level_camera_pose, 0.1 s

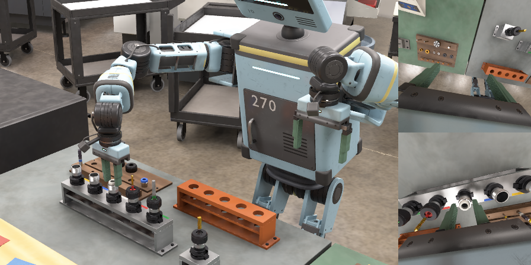R -252 867 1636, 1 100 1, -77 0 64, 36. L 284 620 1319, 0 100 1, -76 -1 65, 110. Base. Camera 1021, 0 40 92, 100 0 0
R437717659501600501423500564036 L571655580500600501424499565110 B500500500

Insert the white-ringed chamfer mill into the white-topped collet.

R437714659501600501423500564036
